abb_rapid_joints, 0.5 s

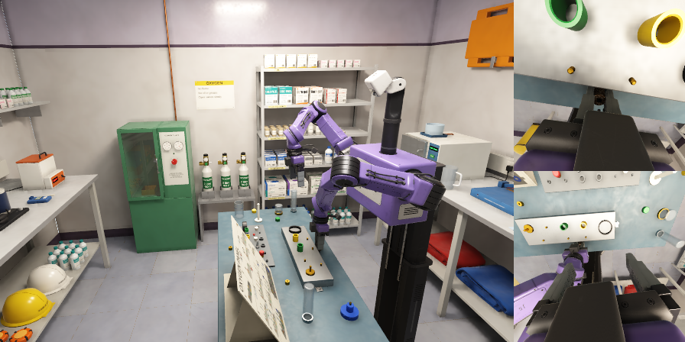R joints 155 42 45 120 -15 -96 82, 378 -170 314, -10 0 -100, 0 -100 0, 94. L joints 111 -9 52 108 -65 -53 114, 301 -65 26, 0 0 -100, -11 -99 0, 21. Torso joints 828. Base. Camera 850 1047 792, -22 -92 -32, -97 23 -1
T_ROB_R: MoveAbsJ [154.5,41.8,44.6,120.1,-15.3,-95.5,82.0], vmax, fine, tool0;
T_ROB_R: g_MoveTo 94.0;
T_ROB_L: MoveAbsJ [110.5,-9.3,51.8,108.3,-65.3,-53.1,113.7], vmax, fine, tool0;
T_ROB_L: g_MoveTo 20.9;
Set_torso [827.9];
Set_base [0.0,0.0,0.0];

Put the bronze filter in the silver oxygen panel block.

T_ROB_R: MoveAbsJ [154.6,41.8,44.6,120.2,-15.2,-95.5,82.1], vmax, fine, tool0;
T_ROB_L: MoveAbsJ [116.0,-5.1,55.3,112.3,-59.7,-56.1,111.6], vmax, fine, tool0;
T_ROB_L: g_MoveTo 0.3;
